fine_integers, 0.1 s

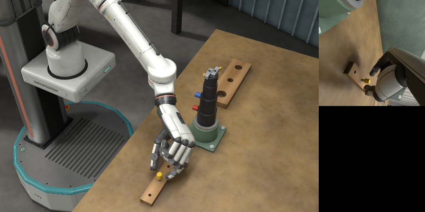R 706 -340 59, -11 -71 -69, 99 -15 0, 18, tips 21 39 177, 21 94 178, 9 61 105, -14 57 94, -30 55 85. Base. Camera 1048 -981 1043, -34 62 -70, 88 48 0
70637,-33989,5899,18960,16272,-8099,1780,2115,3877,17651,2147,9438,17765,862,6137,10510,-1385,5692,9372,-3047,5495,8468,0,0,0

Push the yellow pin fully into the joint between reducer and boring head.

70448,-34622,5108,18978,16265,-8047,1393,2114,4376,17651,2209,9139,17766,837,6151,10538,-1388,5699,9380,-3003,5507,8415,4,-13,1
